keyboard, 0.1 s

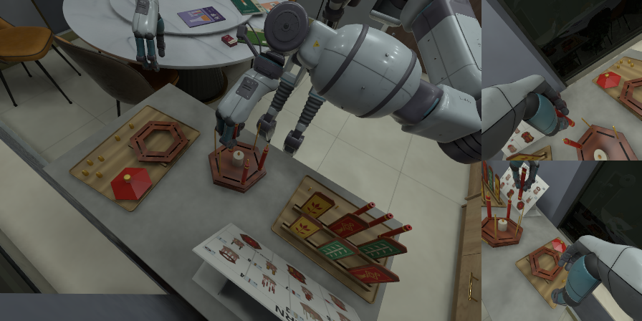R -238 452 665, 0 100 0, -18 0 -98, 56, tips 21 20 153, 33 96 154, 9 96 154. L 20 433 346, -1 100 -1, 57 2 82, 5, tips 22 -44 153, 33 -68 154, 9 -71 155. Base. Camera 704, 8 85 53, 100 -9 0

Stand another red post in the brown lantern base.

R> x1 L> a8 f2 w2 x5
